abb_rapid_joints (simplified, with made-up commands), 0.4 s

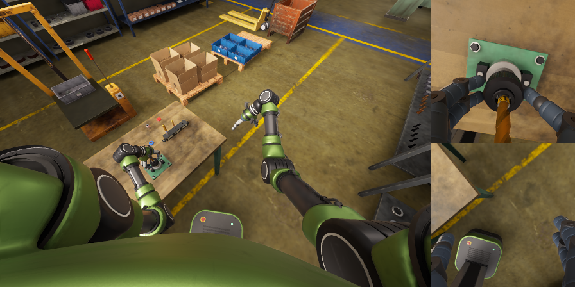R joints -5 34 71 42 -107 82, 663 -94 211, 12 5 -99, 38 -92 0, 126, tips 0 -75 146, 12 74 147, -12 74 147. L joints 45 -3 102 38 -87 109, 400 441 89, -1 0 -100, 88 -48 -1, 50, tips 0 35 145, 12 -33 147, -12 -32 147. Torso joints 769. Camera 101 10 919, 50 7 -86, 14 -99 0
T_ROB_R: MoveAbsJ [-4.9,34.0,71.1,42.2,-106.8,81.9], v10, fine, tool0;
T_ROB_R: g_MoveTo 126.1;
T_ROB_R: Set_thumb [0.0,-74.9,145.6];
T_ROB_R: Set_index [11.5,73.6,146.7];
T_ROB_R: Set_middle [-11.5,73.6,146.7];
T_ROB_L: MoveAbsJ [44.5,-2.9,102.5,37.7,-87.2,109.0], v10, fine, tool0;
T_ROB_L: g_MoveTo 50.1;
T_ROB_L: Set_thumb [0.0,34.9,144.9];
T_ROB_L: Set_index [11.5,-32.7,146.5];
T_ROB_L: Set_middle [-11.5,-31.9,146.6];
Set_torso [769.0];

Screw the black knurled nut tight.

T_ROB_R: MoveAbsJ [-4.9,34.1,70.9,42.2,-106.7,81.8], v10, fine, tool0;
T_ROB_L: MoveAbsJ [37.2,-9.6,109.1,11.1,-60.6,162.8], v300, fine, tool0;
T_ROB_L: g_MoveTo 46.1;
T_ROB_L: Set_thumb [0.0,30.9,145.9];
T_ROB_L: Set_index [11.5,-28.7,146.5];
T_ROB_L: Set_middle [-11.5,-27.9,146.5];
